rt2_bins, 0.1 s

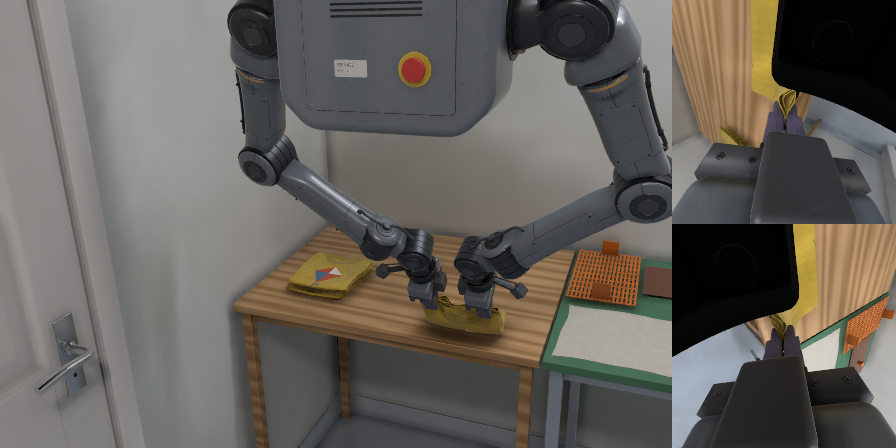R 365 -62 102, 54 0 -84, 84 0 54, 7. L 365 62 102, 54 0 -84, -84 0 -54, 8. Base. Camera -988 -360 841, 84 41 -36, 42 -91 -5

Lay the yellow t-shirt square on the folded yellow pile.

0 128 128 133 127 133 128 235 128 128 132 128 133 128 242 128 128 128
